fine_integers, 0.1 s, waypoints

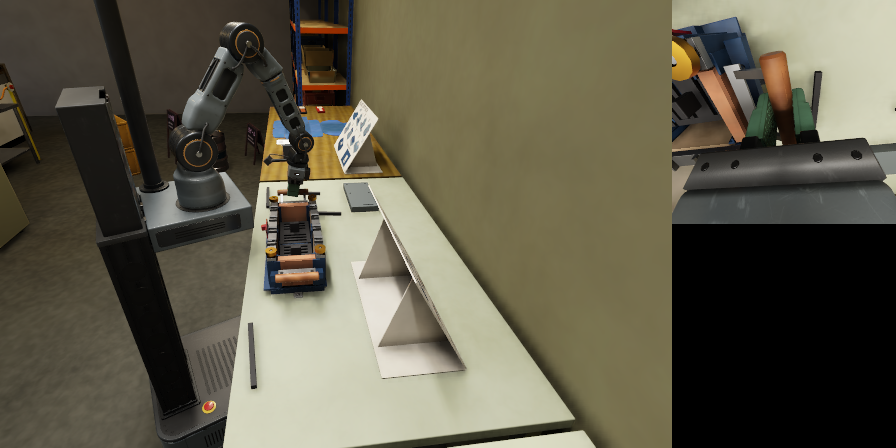R 368 31 127, -18 7 -98, 38 92 0, 21. Base. Camera -77 -1053 682, 43 74 -51, 87 -49 2
36815,3052,12686,-5736,-28937,-566,2097,0,0,0

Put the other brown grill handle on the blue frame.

36781,2987,11960,-5854,-28890,-637,33,52,0,-3
